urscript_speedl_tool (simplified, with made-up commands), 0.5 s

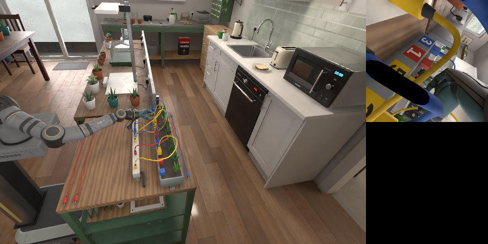R -129 688 884, 94 31 -12, 13 -2 99, 1, tips 13 29 90, 15 48 92, 6 38 53. Base. Camera 1595, 4 63 78, 100 -6 0

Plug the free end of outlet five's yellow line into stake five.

speedl(in_tool([0.000, -0.001, 0.000, 0.00, 0.00, 0.00]), a=5)
rq_move(224)
set_thumb([-0.010, -0.060, 0.029])
set_index([-0.013, 0.061, 0.038])
set_middle([0.000, 0.000, 0.003])
set_base([0.000, 0.000, 0.000])
